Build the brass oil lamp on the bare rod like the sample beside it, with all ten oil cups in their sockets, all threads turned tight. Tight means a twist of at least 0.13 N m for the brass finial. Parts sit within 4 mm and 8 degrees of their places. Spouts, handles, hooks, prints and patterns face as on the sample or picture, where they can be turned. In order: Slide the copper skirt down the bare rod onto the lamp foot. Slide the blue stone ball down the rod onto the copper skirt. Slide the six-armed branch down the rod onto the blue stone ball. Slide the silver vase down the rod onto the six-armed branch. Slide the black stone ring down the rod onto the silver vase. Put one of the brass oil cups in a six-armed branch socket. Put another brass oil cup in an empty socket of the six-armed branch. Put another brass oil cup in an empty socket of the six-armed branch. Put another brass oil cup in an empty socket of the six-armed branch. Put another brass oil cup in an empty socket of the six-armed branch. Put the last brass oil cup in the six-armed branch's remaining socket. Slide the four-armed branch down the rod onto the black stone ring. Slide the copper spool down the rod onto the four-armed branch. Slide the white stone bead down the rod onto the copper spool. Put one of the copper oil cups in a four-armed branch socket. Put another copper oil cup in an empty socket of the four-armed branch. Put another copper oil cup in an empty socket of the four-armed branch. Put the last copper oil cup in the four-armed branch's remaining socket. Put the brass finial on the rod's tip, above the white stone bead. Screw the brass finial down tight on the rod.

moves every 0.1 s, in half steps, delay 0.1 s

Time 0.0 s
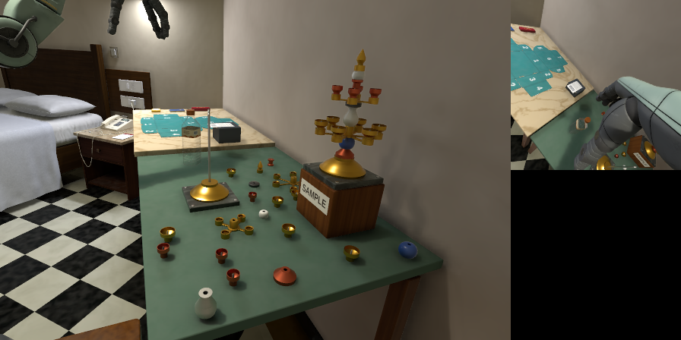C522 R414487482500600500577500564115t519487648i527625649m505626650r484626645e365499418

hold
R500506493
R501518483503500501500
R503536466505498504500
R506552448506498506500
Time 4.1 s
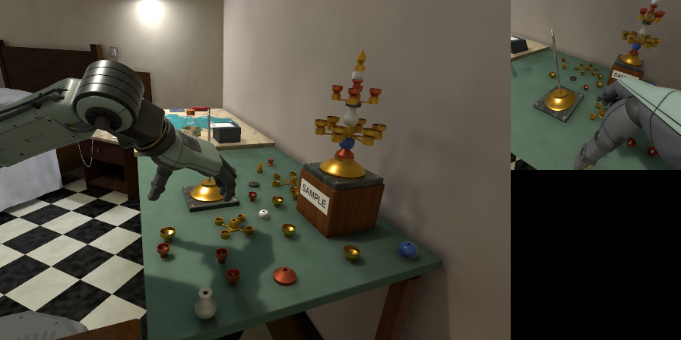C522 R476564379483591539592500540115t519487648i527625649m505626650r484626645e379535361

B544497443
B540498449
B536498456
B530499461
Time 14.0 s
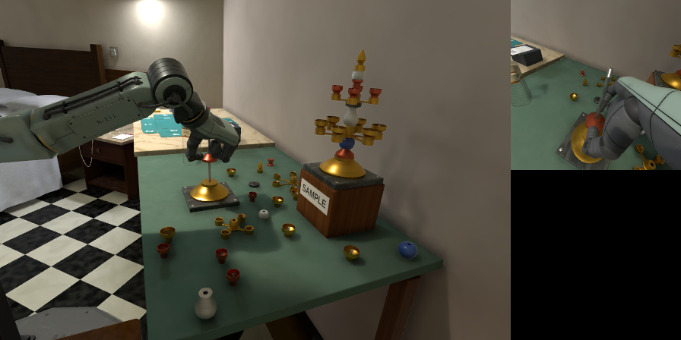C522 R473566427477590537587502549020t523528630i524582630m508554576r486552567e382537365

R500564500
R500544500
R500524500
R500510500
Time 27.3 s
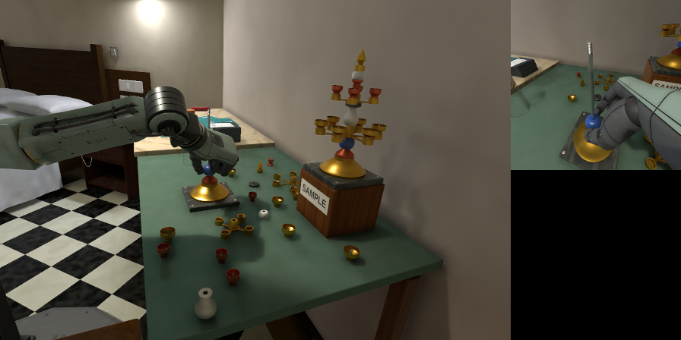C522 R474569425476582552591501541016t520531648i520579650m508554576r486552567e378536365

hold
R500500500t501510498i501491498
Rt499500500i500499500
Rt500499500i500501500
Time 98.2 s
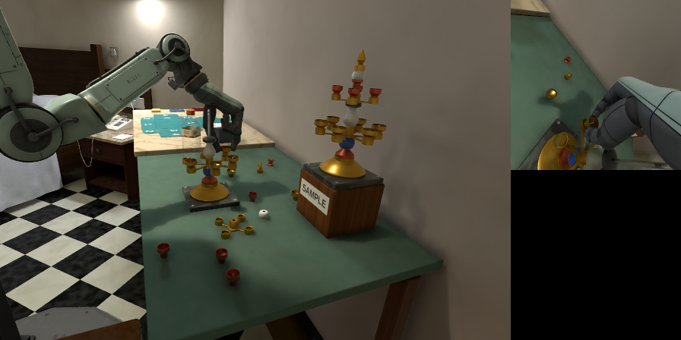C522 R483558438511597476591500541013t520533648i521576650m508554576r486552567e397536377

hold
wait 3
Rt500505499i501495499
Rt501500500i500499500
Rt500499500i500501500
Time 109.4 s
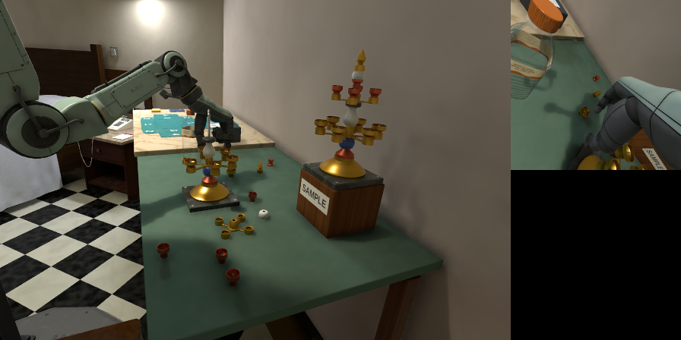C522 R477570461511598482580502560029t519522648i520590650m508552590r487549579e399535383

R543546521507494500500
R525534511507494500500
R511522503
R504508500
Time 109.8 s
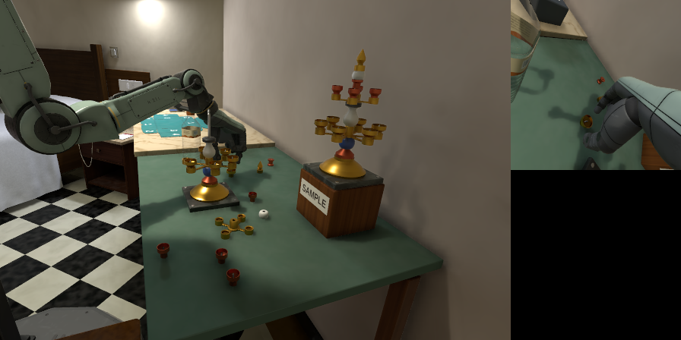C522 R483577464510599486577501563029t519522648i520590650m508552590r487549579e402534384

hold
hold
hold
R505512504t501504500i500496500
R509526507t500505500i500494500
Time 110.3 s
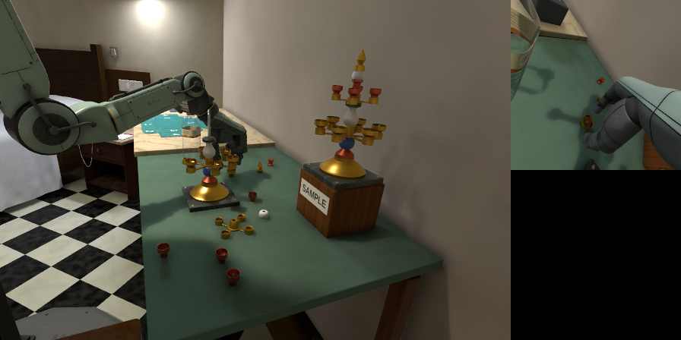C522 R483578464511599487577500563029t519522648i520590650m508552590r487549579e402534384

R508530505t500505500
R505526504t500504500i500494500
R501514502t500503500i500494500
Rt500503500i500494500
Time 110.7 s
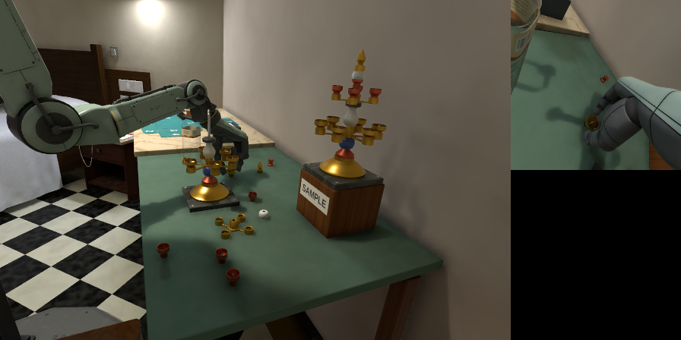C522 R485584465511599487577500563021t519528648i520584650m508552590r487549579e403534385

Rt500503500i501494500
Rt500504500i501494500
Rt500504500i501494500
Rt500502500i500496499
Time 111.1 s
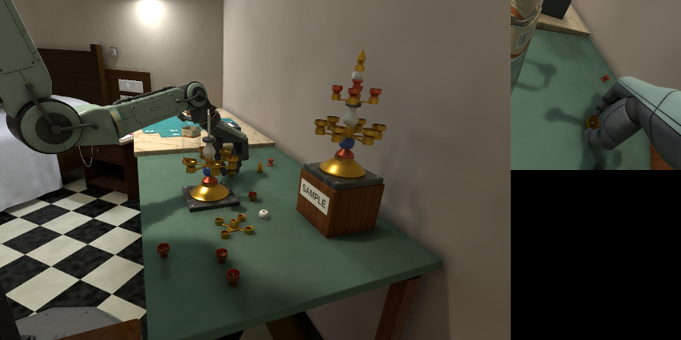C522 R485584465511599487577500563015t520531649i521577651m508552590r487549579e403534385

Rt501506499i501493498m500500498r500500498
Rt501510498i501490497m500500496r500500496
R500498500
R496488498500496500500t501512497i502489497m500500496r500500497
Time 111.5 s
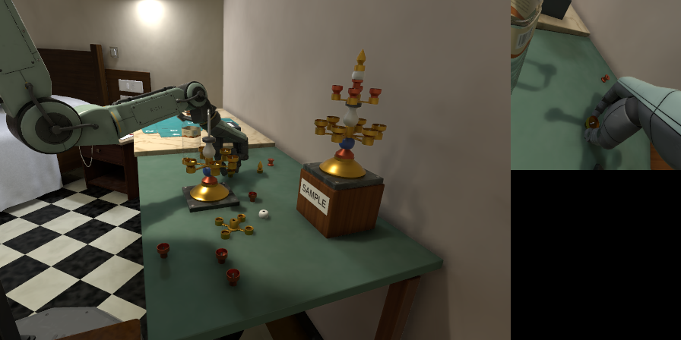C522 R485584465511599487577500563013t520531649i521575650m508552588r487549577e403534385

R490472494500492500500m500500496r500500497
R473456486500484500500m500500496r500500497
R456444477500476500500i501488497m500500496r500501497
R444440473500470500500m500500496r500501497
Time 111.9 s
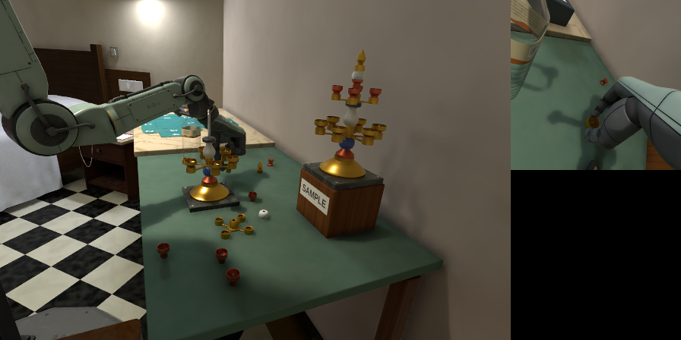C522 R482579464512599488573500568013t520532649i522576650m508552583r487549573e401535382

R436438471498468501500
R431440466498468501500m500500497r500501497
R432444464498470501500
R438446455499470503500m500501498r500501498
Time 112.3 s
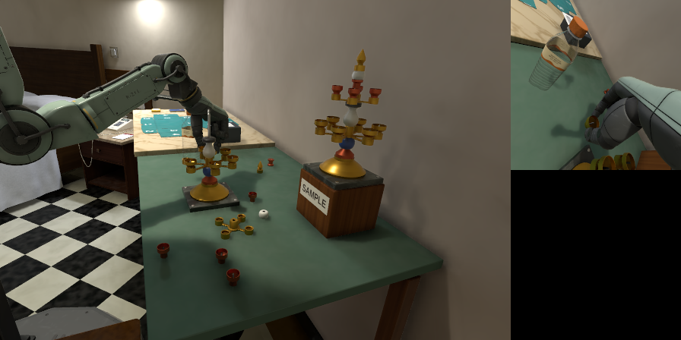C522 R467563456516598491553499585013t520532648i521576651m508553578r487550569e392537371

R446448444499468503500
R464458431499468503500
R481472421499468503500
R496490419498468501500
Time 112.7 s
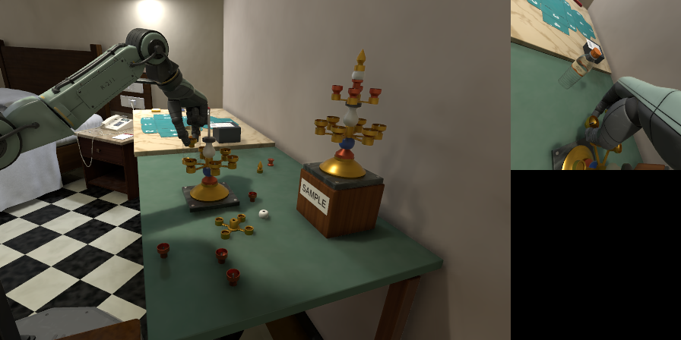C522 R457553443517598495531499595013t520532648i521576651m508553577r487551568e385537364

R505504427498472501500
R508514451498478501500
R507518473498486501500
R503512489498494501500
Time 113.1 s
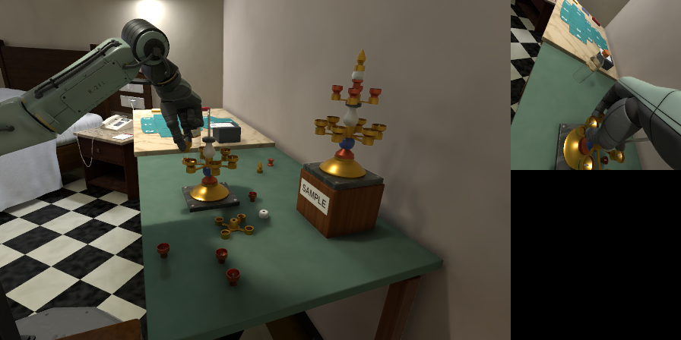C522 R458554430518598499512499599013t520532648i521576651m508553577r487551568e382537363

R500504496498498501500
hold
hold
R500508500
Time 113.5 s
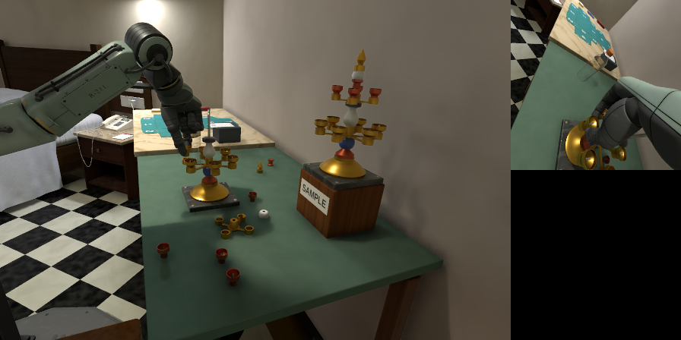C522 R458555429518598498510500600013t520532648i521576651m508553577r487551568e382537364

R502516499502500499500
R500516500
R500514500
hold
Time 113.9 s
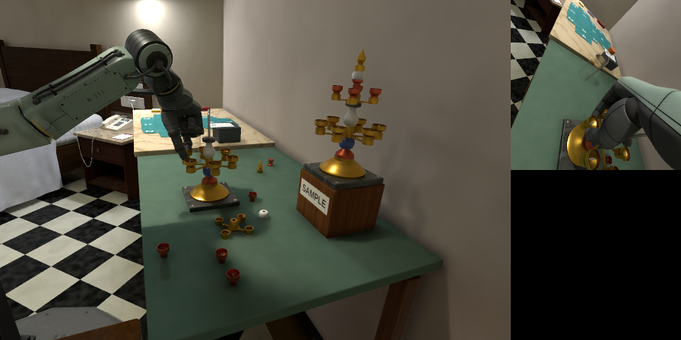C522 R458558429518598499510499600013t520532648i521576651m508553577r487551568e380536363

hold
hold
Rt500508498i501491497r500501500
Rt500503499i500497499r500501500
Rt500499500i500501500r500499500
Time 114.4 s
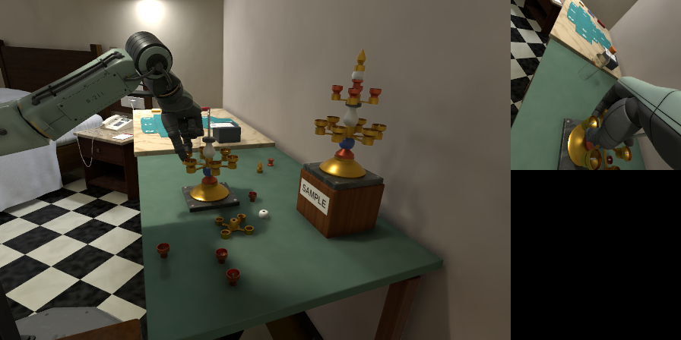C522 R458559429518598499510499600013t520532648i521575651m508553577r487551568e380536363

Rr500499500
Ri500501500
Rt500499500i500501500
Rt500497500i499503500
Rt500493500i499508499m500500502r500499503
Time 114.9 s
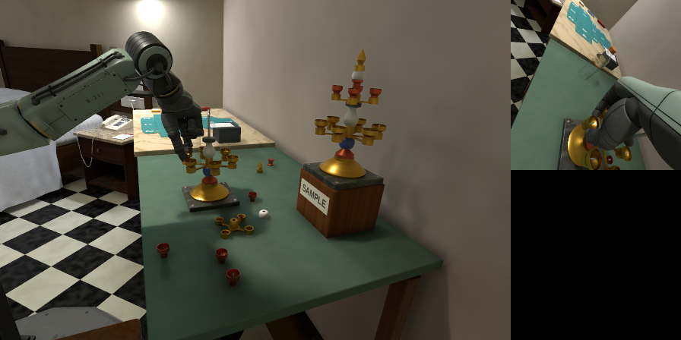C522 R458559429518598499510499600017t520530649i521578651m508553577r487551568e380536363

Rt500494500i499508499m500497505r500499506
Rt500497500m500499508r500499506
Rt500501500i500501500m500500507r500499507
Rt500502500m500501507r500499506
